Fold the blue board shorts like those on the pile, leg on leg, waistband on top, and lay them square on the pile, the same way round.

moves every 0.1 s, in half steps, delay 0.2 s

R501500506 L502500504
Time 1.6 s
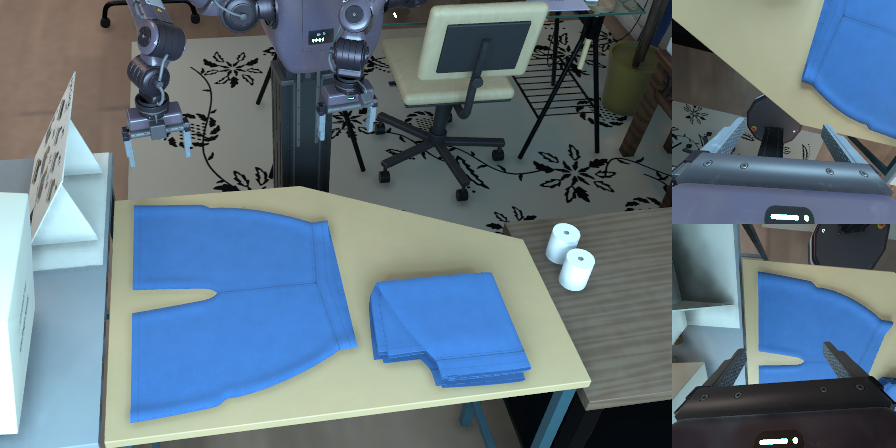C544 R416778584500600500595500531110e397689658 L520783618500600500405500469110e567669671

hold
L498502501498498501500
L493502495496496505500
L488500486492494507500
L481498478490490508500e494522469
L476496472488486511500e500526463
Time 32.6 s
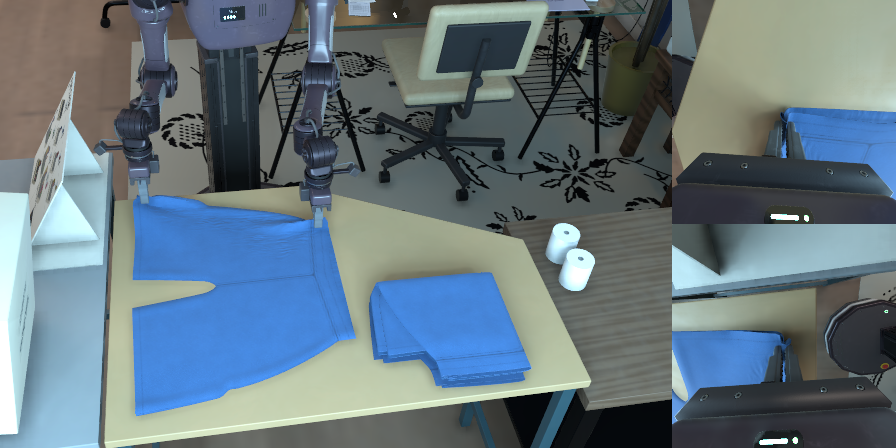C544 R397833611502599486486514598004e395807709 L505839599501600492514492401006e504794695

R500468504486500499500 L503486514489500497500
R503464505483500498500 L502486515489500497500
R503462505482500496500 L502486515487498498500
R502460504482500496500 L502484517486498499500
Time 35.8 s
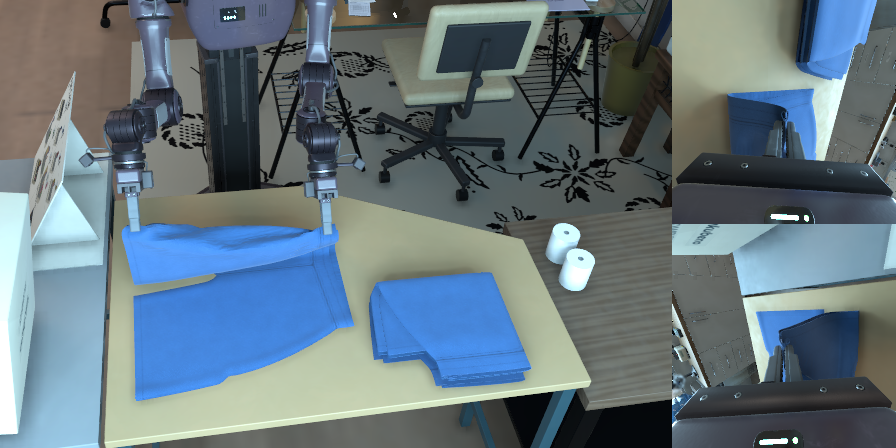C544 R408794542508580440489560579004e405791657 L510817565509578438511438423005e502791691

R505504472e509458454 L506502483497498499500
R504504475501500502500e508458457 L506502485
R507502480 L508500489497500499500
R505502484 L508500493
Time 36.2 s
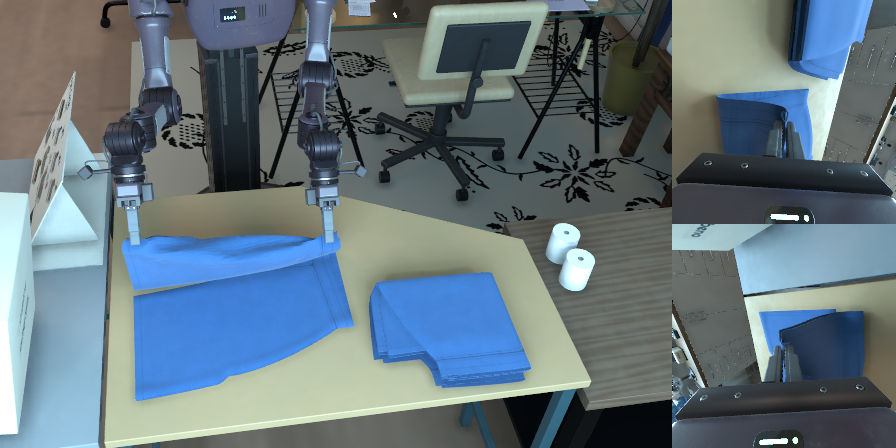C544 R409795534509581442489559580004e406786652 L510817560510577437511437423005e501788687

R503500494500500500500 L506500499
R501498502
hold
hold
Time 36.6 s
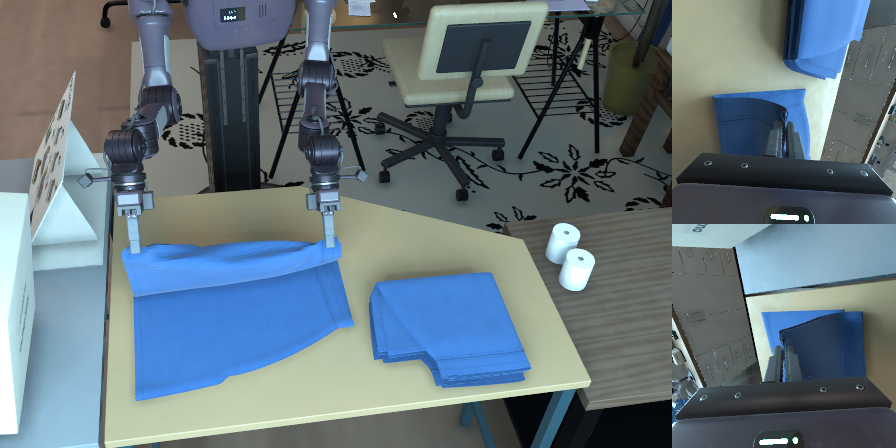C544 R410795530508581442489558581004e406784650 L511817557509577437511436424005e501786686

hold
hold
L506500506
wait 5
R500500509 L503500510 B502500500
R501500513 L503500514 B504499500
R500500512 L503500514 B505499500
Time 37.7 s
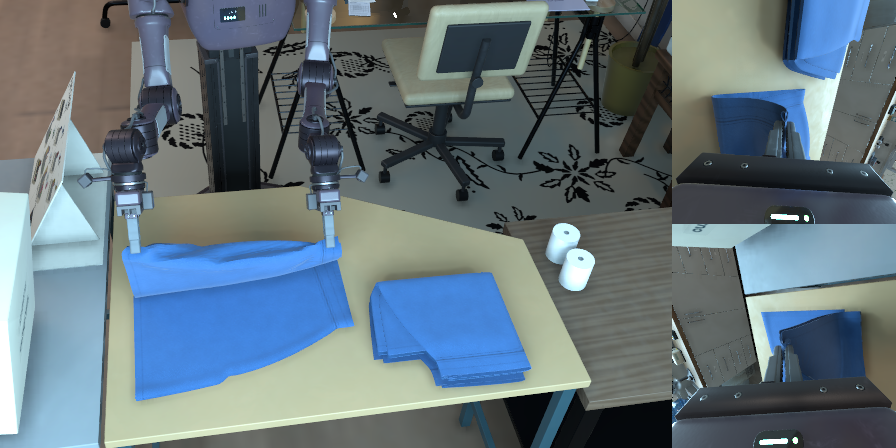C544 R410795530508581442489558581004e406784650 L511817557509577437511436424005e501786686

R499500507 L504500511 B504499500
R499500507
hold
hold
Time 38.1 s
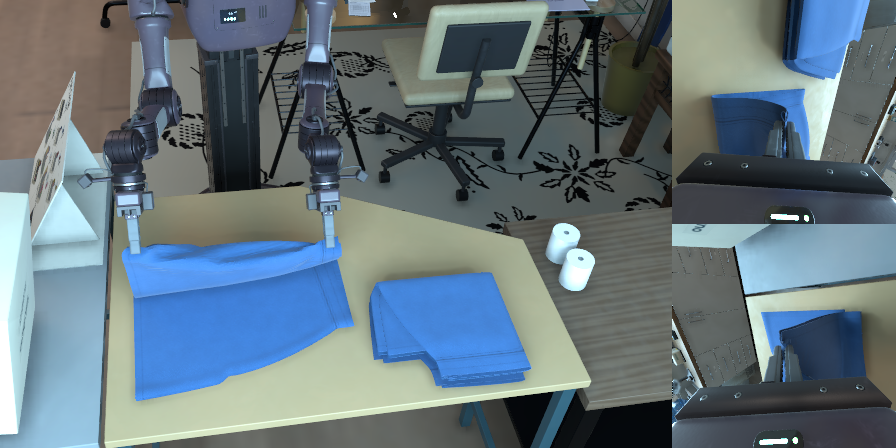C544 R410796530508581443489558581004e406785649 L511817557509577437511436424005e501788686

hold
hold
hold
hold
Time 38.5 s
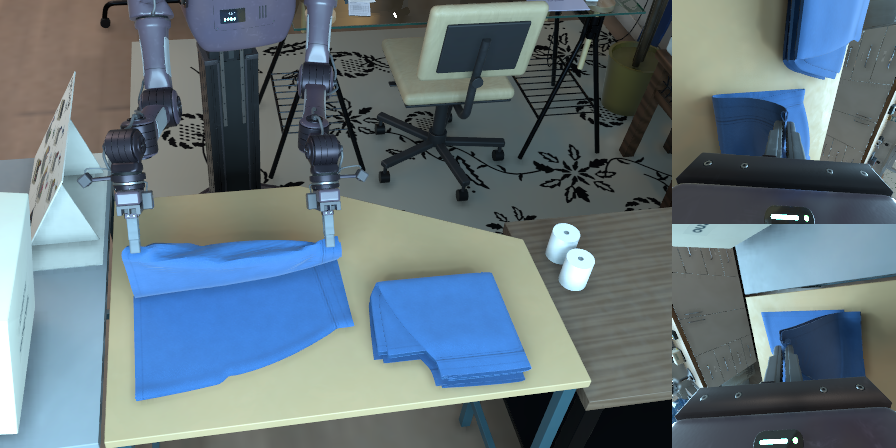C544 R409795530508581442489558581004e406786649 L511817558509577437511436424005e501788686

hold
hold
R501500506
R501500511 L503500510 B502500500
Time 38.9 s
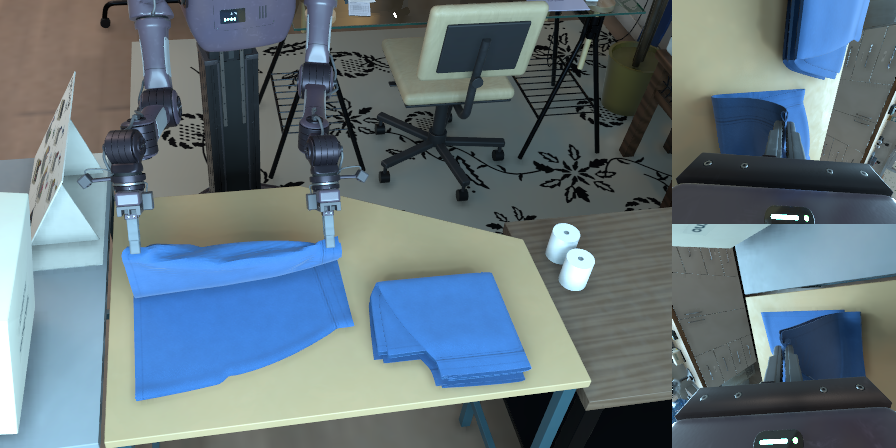C544 R409795530508581442489558581004e406786649 L511817557509577437511436424005e501788686

R500500516 L502500515 B505499500
R498500517 L502500520 B507499500
R499502514 L502502517 B507499500
R500500512 L502502512 B505499500
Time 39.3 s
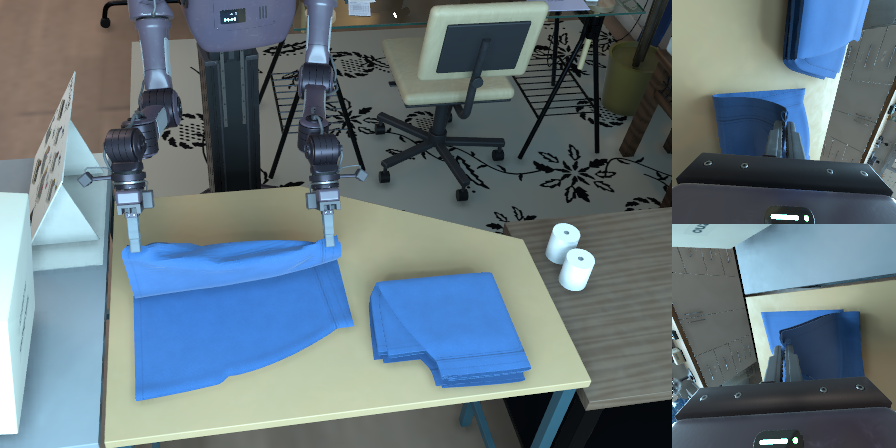C544 R409795531508581442489558580004e406787649 L511817558509577437511436424005e501789686

hold
hold
hold
hold
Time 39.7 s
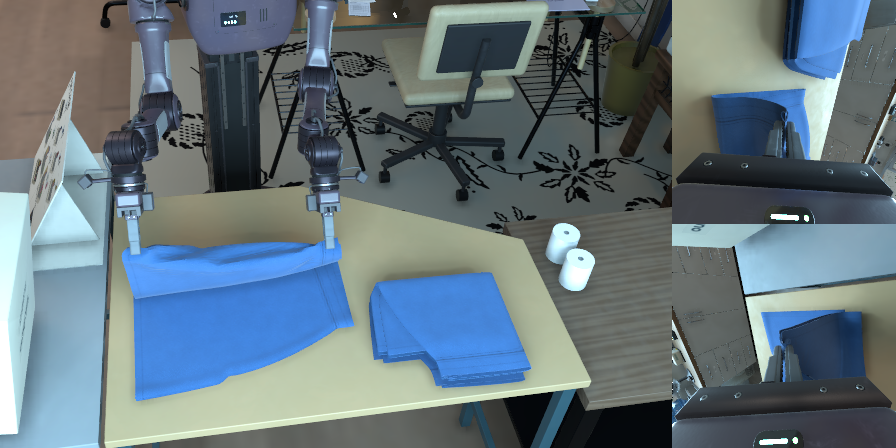C544 R409796530508581443488558581004e406788648 L511818557509577437511436424005e502790685

L505500504
hold
hold
hold
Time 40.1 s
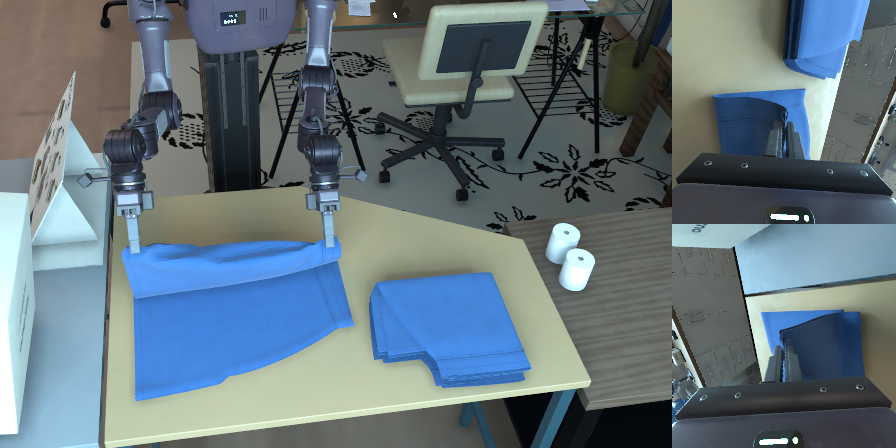C544 R409796530508581443489558581004e406788648 L511817558509577437511436424005e502790685

R501498506
hold
L503500505e511478474
Le528480476
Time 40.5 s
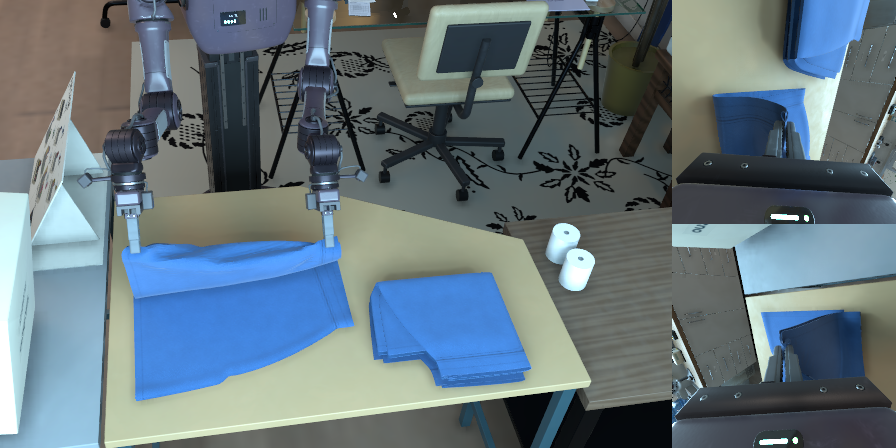C544 R409795530508581442489558581004e406788648 L511817558509577437511436424005e502790685

Le541478475
Le546476475
L505500504e545472473
Le541468471
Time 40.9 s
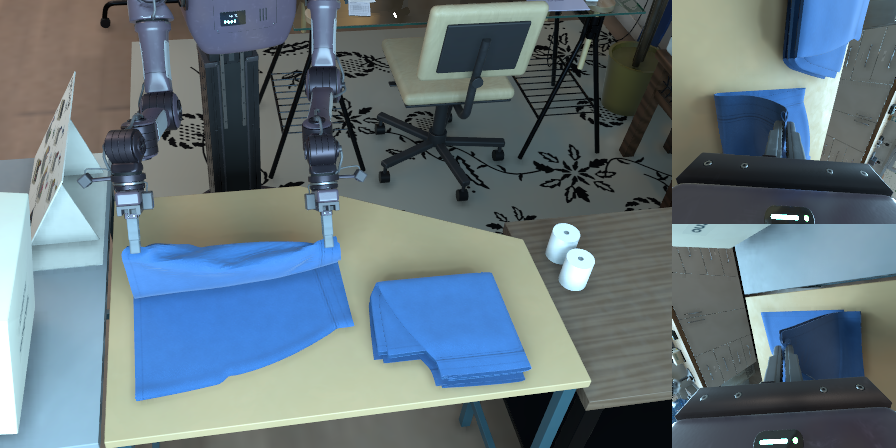C544 R409795530508581442489558581004e406788648 L511817558510577437511436424005e510790686

Le537466468
L503500505e534464467
Le533458465
Le531456465
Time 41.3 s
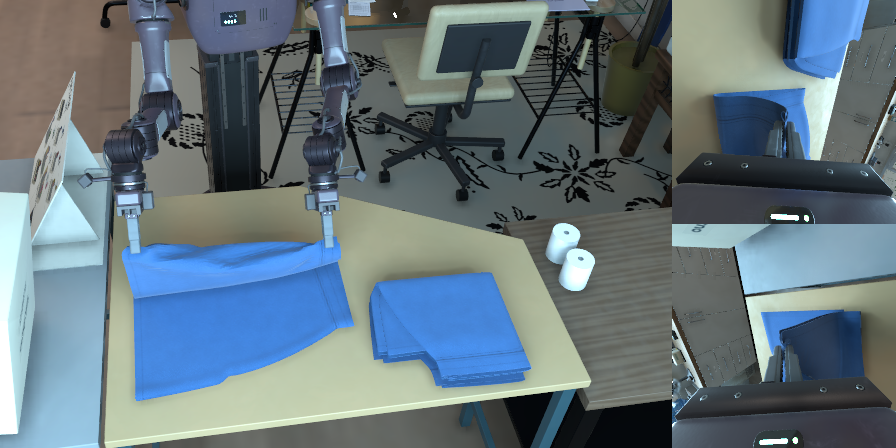C544 R409796530508581443488558581004e406788648 L511817558510577437511436424005e517789685

hold
Le500472470
hold
hold
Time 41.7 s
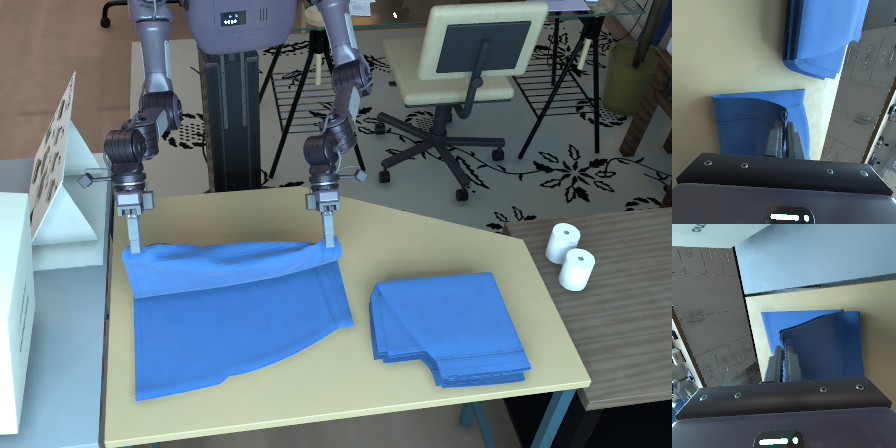C544 R410796530508581442488558581004e406788648 L511817558510577437511436424005e525785683

hold
R500500504
L501500506
R501500506 L499500507
R500500509 L500500509 B501500500
R500500509 L501500511 B503500500
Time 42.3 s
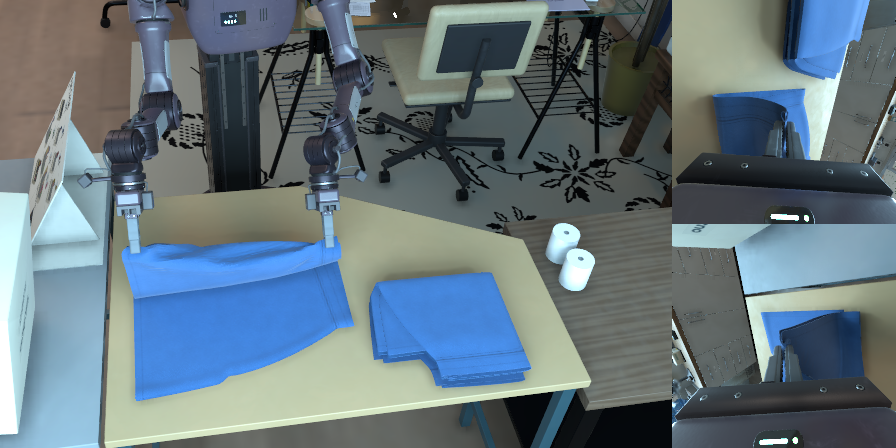C544 R409796530508581442489558581004e406788648 L511817558510577437511436424005e526784683

R499500510 L501500511 B504499500
R500500512 L500502512 B504499500
R499500514 L499500514 B505499500
R500498516 L498498517 B506499500
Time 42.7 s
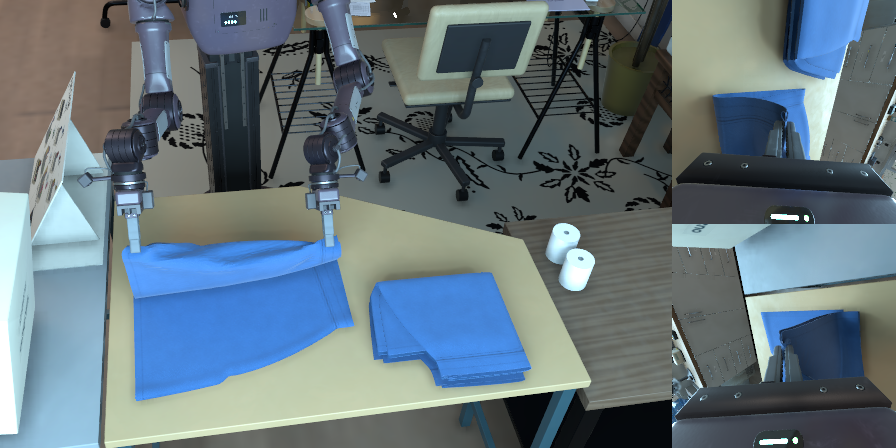C544 R409796531508581442488558581004e406789648 L511817558510577437511436424005e526785683

R500498516 L500500516 B506499500
R498500517 L501502518 B507499500
R497500520 L500500521 B508499500
R498500522 L498500522 B509499500
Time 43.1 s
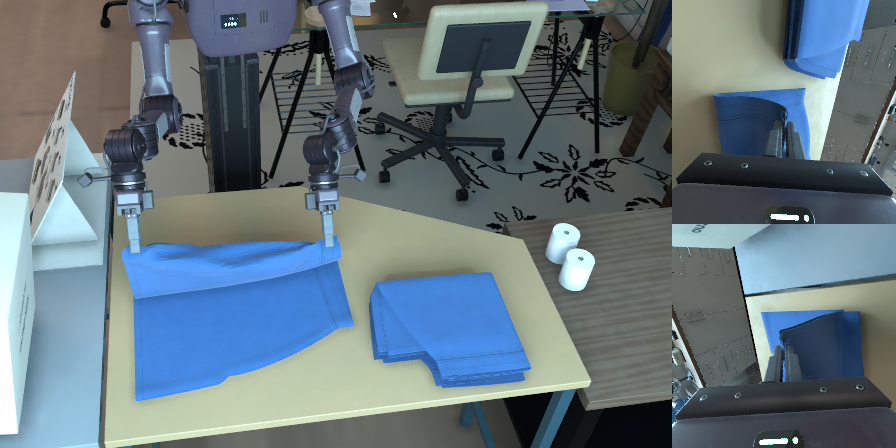C544 R409795531508581442488558581004e406790647 L511817558510577437511436424005e527787683

R498500522 L496500523 B510499500
R497500524 L497500524 B510498500
R496500525 L497500524 B511498500
R497500527 L497502527 B511498500
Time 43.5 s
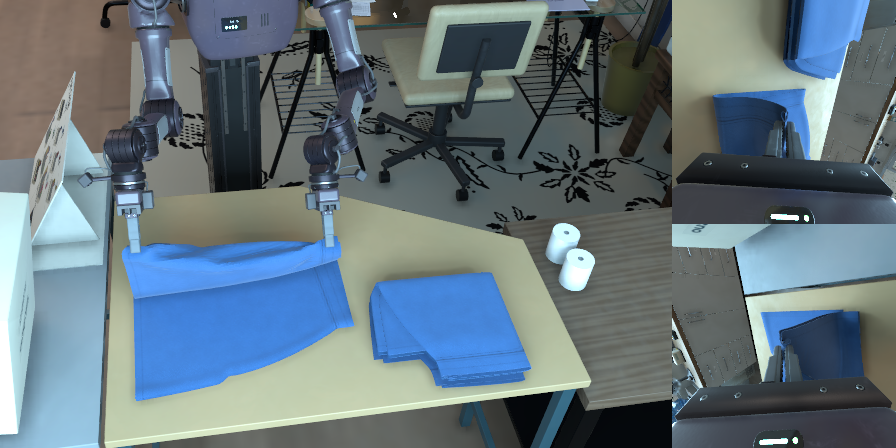C544 R409795530508581442489558580004e407793646 L511817558510577437511436424005e528790681

R497500527 L497500527 B512498500
R498502529 L498502529 B513498500
R496500530 L496500530e500496496 B513498500
R496500530 L497502531e501496497 B514498500
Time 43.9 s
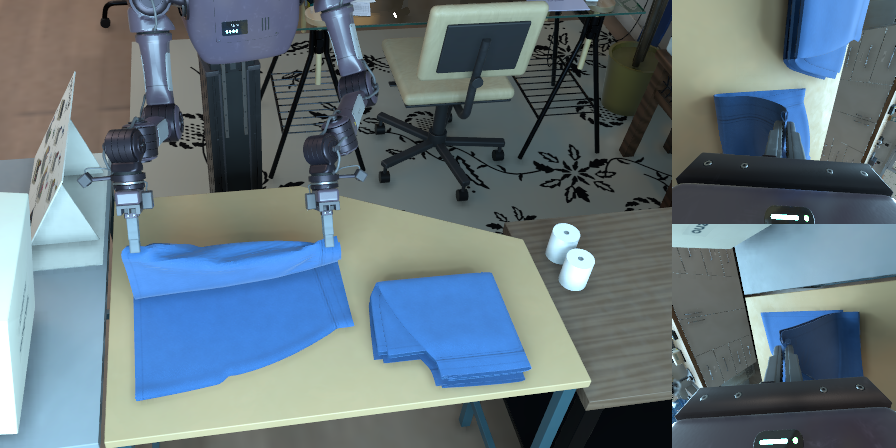C544 R409795531508581442489558580004e407795644 L511817558510577437511436424005e530792680

R497498531 L495500532e499498498 B514498500
R497500531 L495500532e497500499 B515498499
R495502532 L496500534e497502499 B515498499
R493500533 L496502534e498502501 B515498500
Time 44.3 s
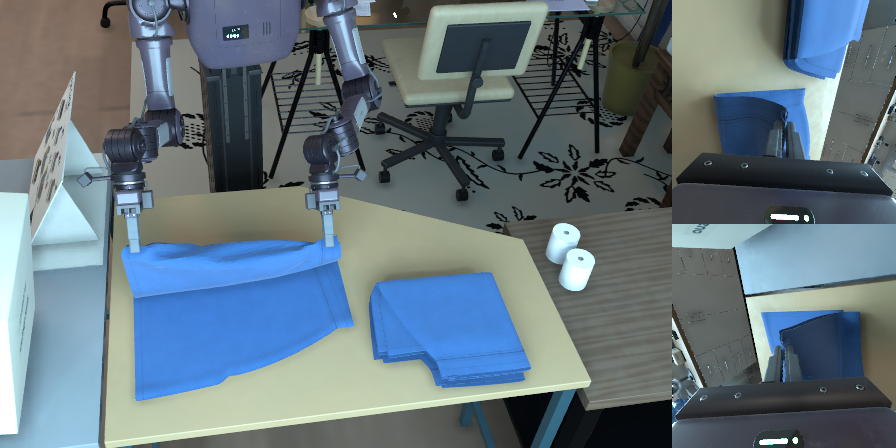C544 R409795531508581442489558580004e407797643 L511817558510577437511436424005e532794679

R496500534 L498502533e498502501 B515497500
R497498536 L497500536e496502502 B516497500
R497500536 L496500534e497502504 B516498500
R502502533 L502504533e497502504 B516498499
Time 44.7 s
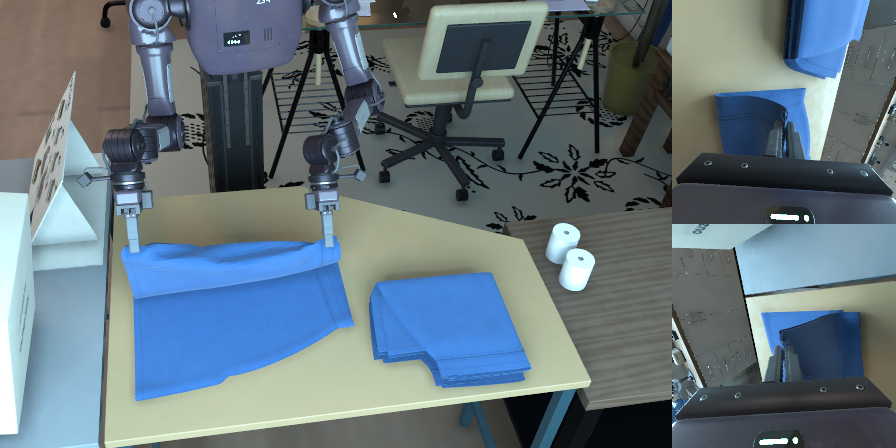C544 R409795531508581442489558580004e408801641 L510817558510577437511436424005e534797677

R508502530 L510508531e498502505 B517497500
R506502531 L506506531e498502505 B517498501
R498500533 L498504533e500502504 B517498500
R494498538 L494500538e501502506 B517498500
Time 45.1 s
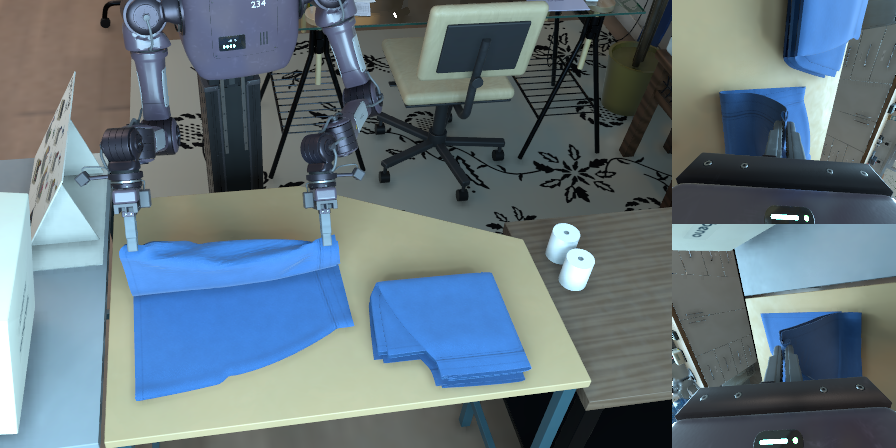C544 R409795531508581442489558580004e408802639 L510817558510577437511436424005e536799676

R491498537 L492498539e501502506 B517497500
R491504530 L492500532e502502508 B516497501
R491506525 L491504525e502502512 B516497500
R491506525 L491502525e505502518 B517498499
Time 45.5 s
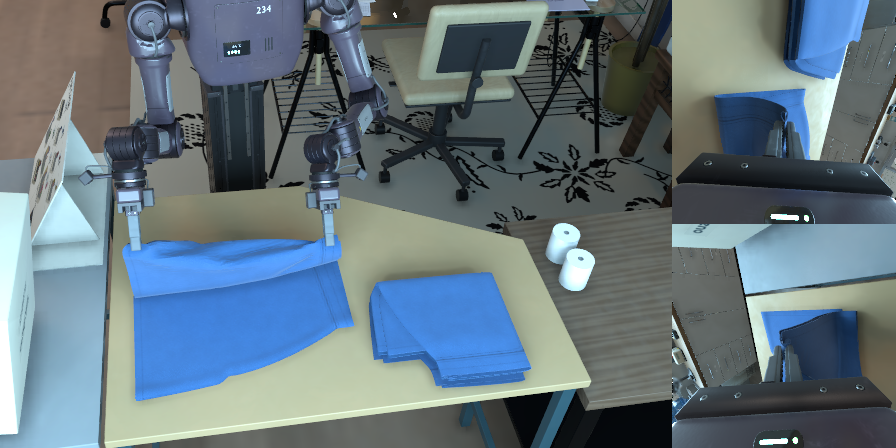C544 R410795532508581442488559580004e409804636 L511817559510577436511436424005e538800673

R493500529 L494500531e505502522 B517497499
R496496534 L496498534e505502522 B517497500
R495496537 L497498536e506502524 B516498500
R493498533 L496498534e507502521 B515498500
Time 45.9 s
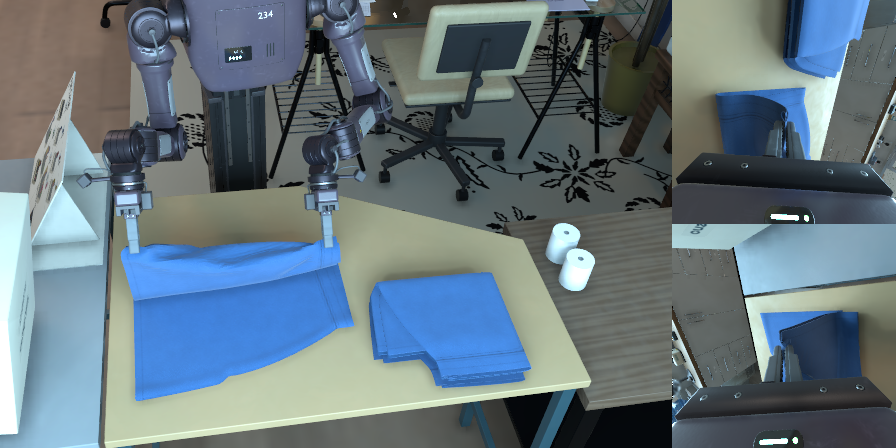C544 R409796531508581442489558581004e410805635 L510818557510577437511436424005e540800671

R495498532 L496500534e507500521 B515498500
R495498532 L494500531e507498521 B515498500
R494500531 L493500529e508498518 B515498500
R495498528 L498498529e510498518 B514497500
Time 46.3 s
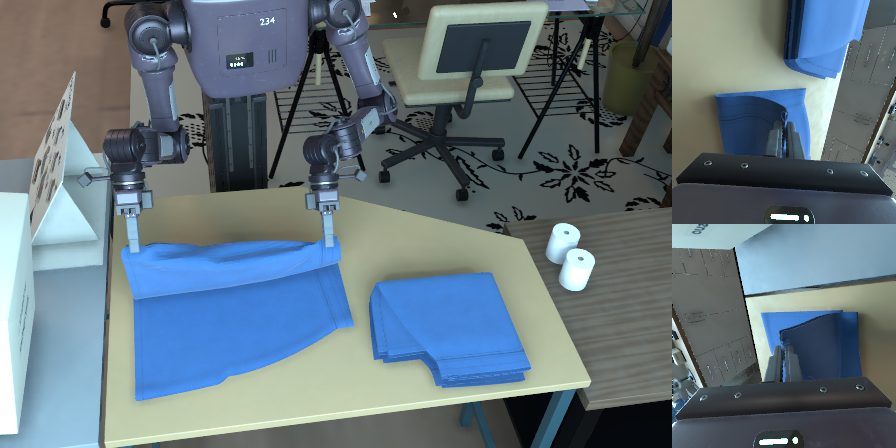C544 R409796531508581442489558580004e412806634 L511817558510577437511436424005e544800669

R495498528 L498498529e510496518 B513498500
R495498528 L495498528e510496518 B513498500
R497498527 L495498528e509496516 B513498500
R496498525 L497500524e509496513 B512498500
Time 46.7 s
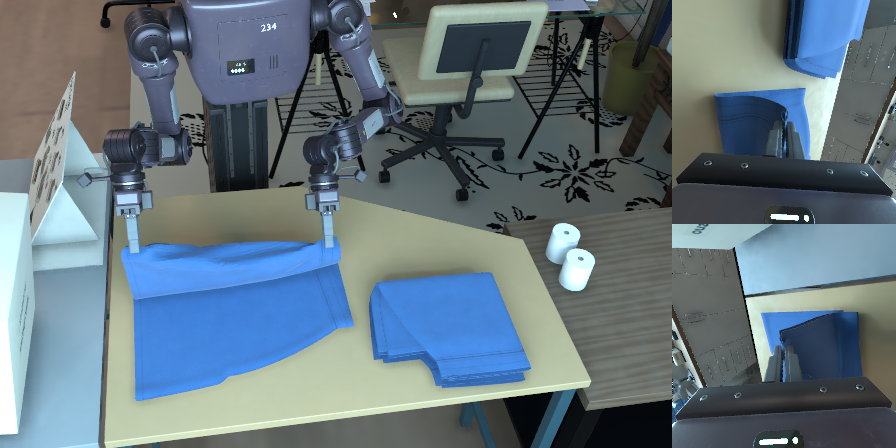C544 R409796531508581442489558581004e413807633 L511818558510577437511436424005e547800668

R495498523 L496500523e511494512 B511498500
R496498523 L496498523e511494512 B510499500
R495498521 L496498523e509494511 B509499500
R497498520 L497500520e508494510 B509499499
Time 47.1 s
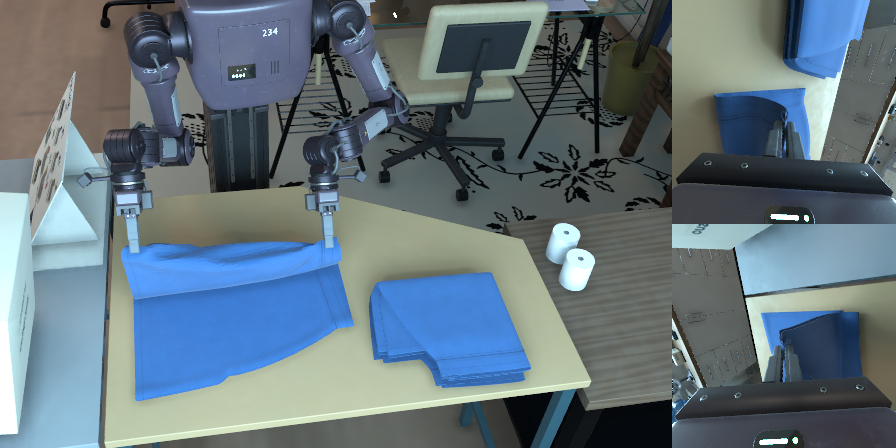C544 R409796531508581442489558581004e415807632 L511818557510577437511436424005e551798666

R497498520 L497498520e508494507 B509498500
R497498515 L495498516e508494507 B508499500
R496500514 L498500513e507494505 B507499500
R497500515 L497500515e506496506 B506499500
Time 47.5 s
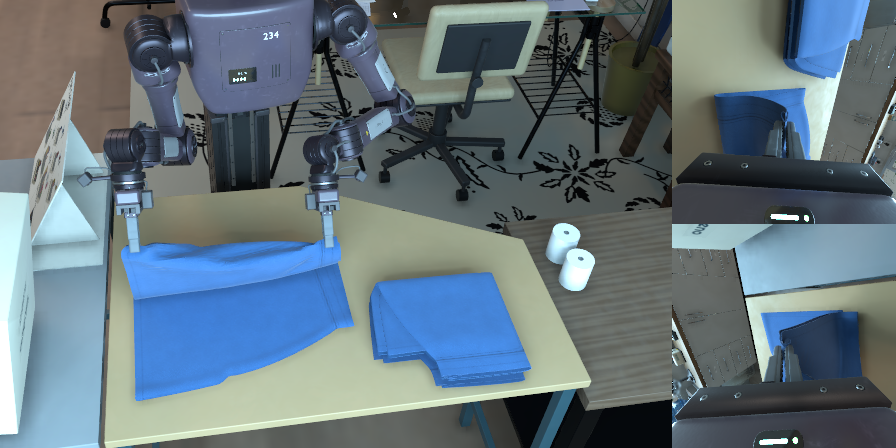C544 R409795531508581442489558580004e416807632 L511817558509577437511436424005e554797664

R498498513 L498498513e505496504 B505499500
R497498511 L499498510e504496503 B504499500
R498498508 L498498508e503496501 B503499500
R499498507 L498500508e501498502 B503500500
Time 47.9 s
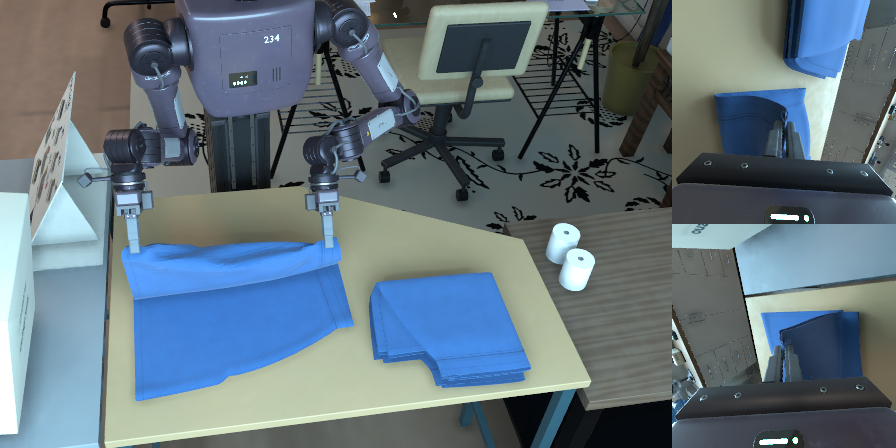C544 R409796531508581442489558580004e418806632 L511818557510577437511436424005e557795663

R498498505
L500498504
R499498503
L499498503
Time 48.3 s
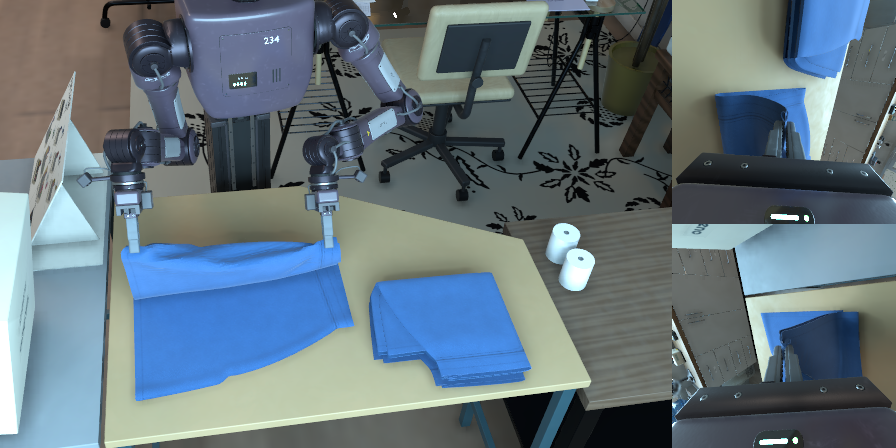C544 R409796531508581442489558581004e418806632 L511818557510577437511436424005e559794662

hold
hold
hold
hold
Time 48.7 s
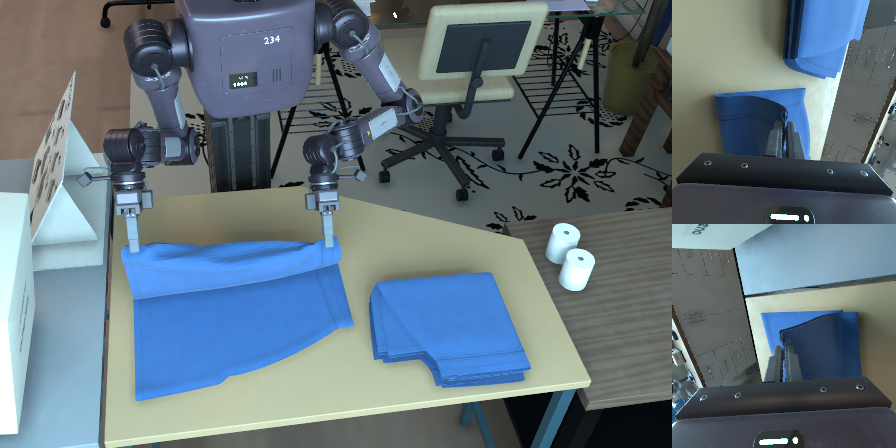C544 R409796531508581442489558581004e418806632 L511818558510577437511436424005e558795662

R499498503
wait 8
Le493504508
hold
R499500498500500500500 L498498501502500499500
R500502491503500501500 L500498496504500500500
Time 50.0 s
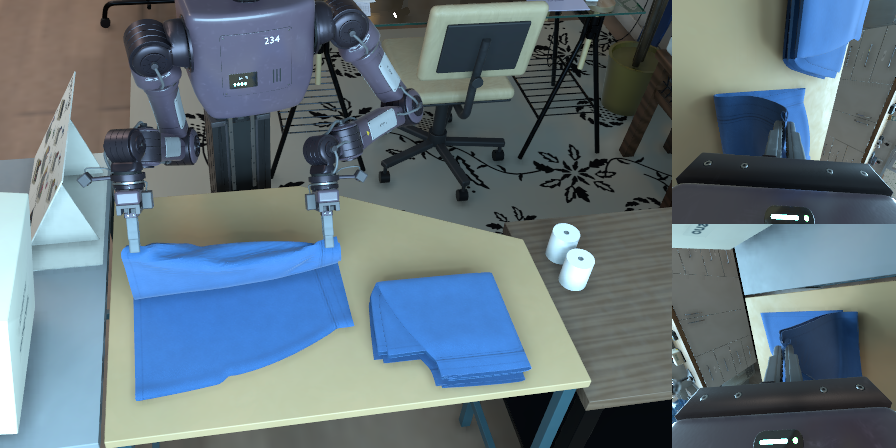C544 R409796531508581442489558581004e418806632 L511818558509577437511436424005e558795663

R501506486505500502500 L502502492507500501500
R502506483505500502500 L502502492508500502500
R503506480505500502500 L501500490510500501500
R504508477507500501500 L503500489512500500500
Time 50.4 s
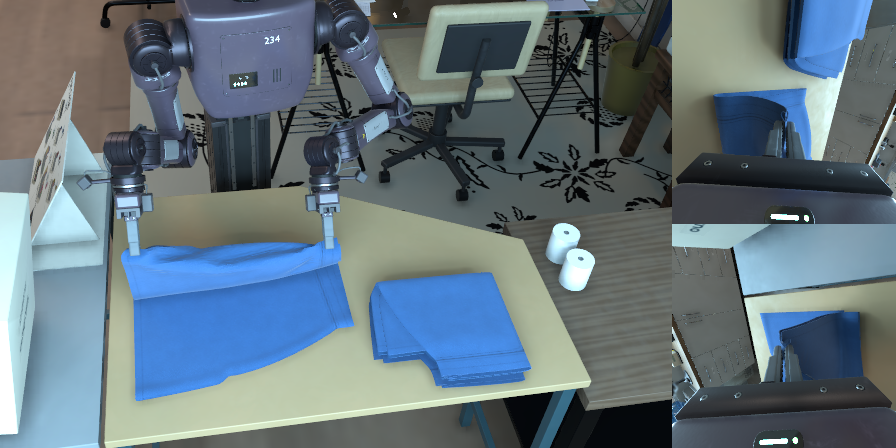C544 R409796529508583444488556582004e416807629 L511818556509579439511439422005e551799664

R504510475507500501500 L504502486512500500500
R503510473507500501500 L504504486513498502500
R505512472510500501500 L503502485513498502500
R506512469510500501500 L503502485515500503500
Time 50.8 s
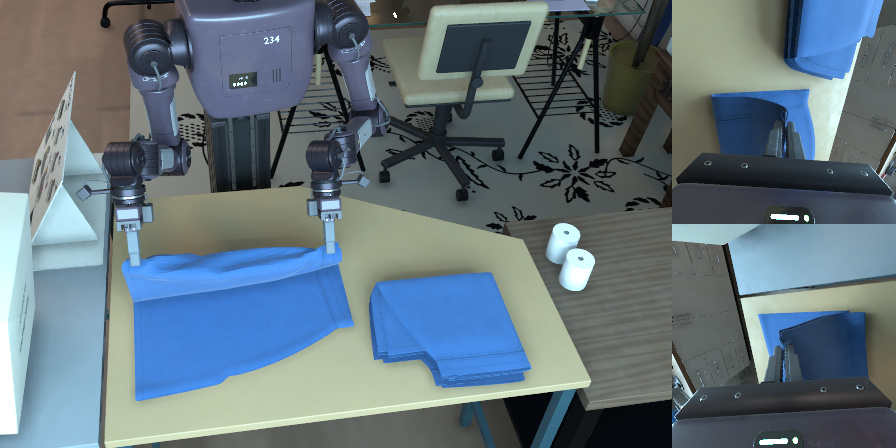C544 R410799522507586450488551585004e413807620 L511819553508585447512447416005e533805660

R507516467510500501500 L505504484515500503500
R507518467510500501500 L504506482517500502500
R507522467513500502500 L505508481517500502500
R508524466515500503500 L505508481517500502500
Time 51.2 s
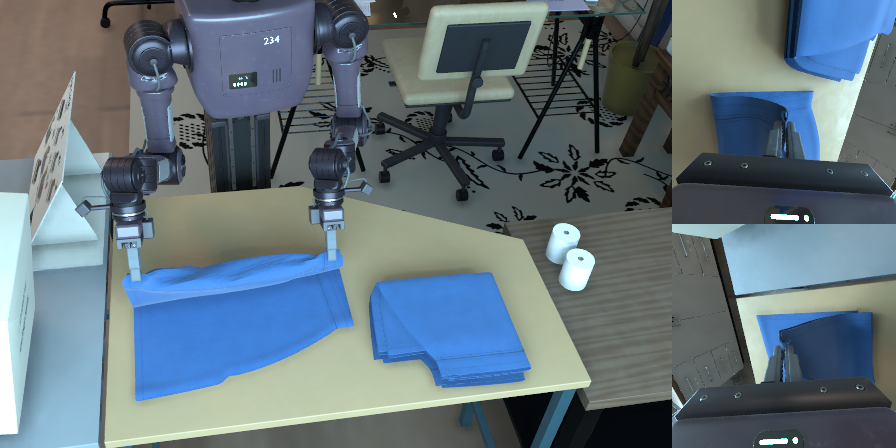C544 R412803515506590457487544589004e411806611 L512820549506590458513457410005e522807652

R508528466518500504500 L504510482520500503500
R508530466518500504500 L505512481520500503500
R507532464520500503500 L505514481520500503500
R508532466520500503500 L506516483520500503500
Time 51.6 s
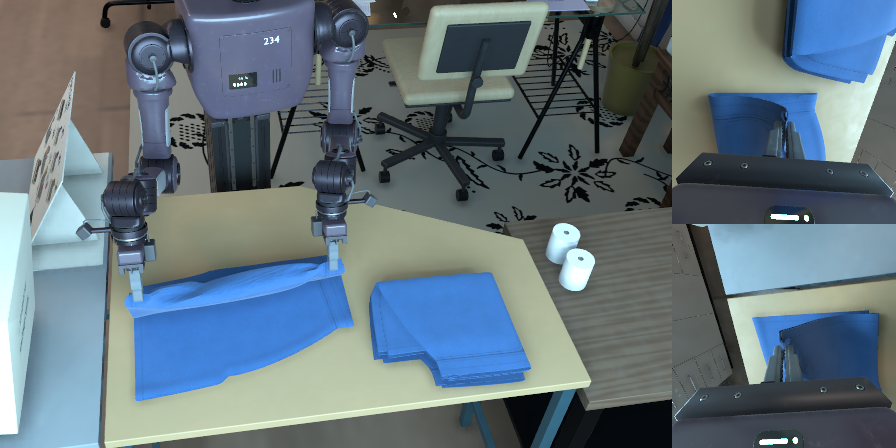C544 R413809507504595469487532594004e409803600 L513822544504596472514472405005e516805641

R509534467520500503500 L505516484520500503500e499484453
R509534470520500503500 L505516484520500503500e501482452
R508534473520500503500 L506516485520500503500e499480453
R506532474520500503500 L504514486520500503500e502480453
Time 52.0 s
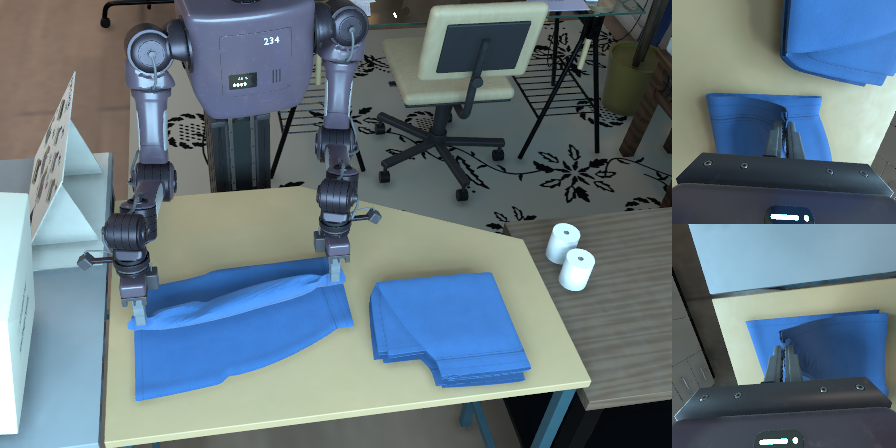C544 R415817498503599484486516598004e410798589 L514826540502599487514487402005e515802631

R505530477521500505500 L503514489520500503500e504478454
R505528481521500505500 L504514491520500503500e503476455
R507526484521500505500 L505512493520500503500e501474456
R506522485520500503500 L505512493518500504500
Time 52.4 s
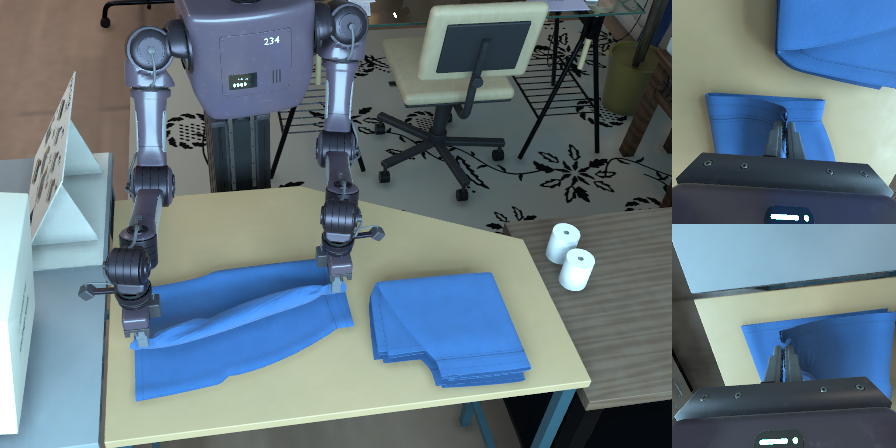C544 R416824493500600499486501599004e411794581 L514830536500600501514501401005e515799624

R504520486518500504500 L505512493518500504500
R503520489518500504500 L503512494517500502500
R504518491517500502500 L502510495515500503500
R503516494515500503500 L503508496514500501500
